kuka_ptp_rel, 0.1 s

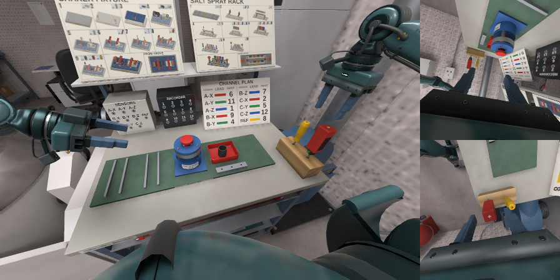R joints 133 79 -113 92 -81 108 -78, 393 -488 295, 0 0 -100, 100 0 0, 62. L joints 88 65 -85 109 134 -50 -53, 457 134 273, 13 -85 -51, 99 15 0, 64. Torso joints 465. Base. Head -15 42. Camera 110 -22 520, 72 -19 -67, -26 -97 0

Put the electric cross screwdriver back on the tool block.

END
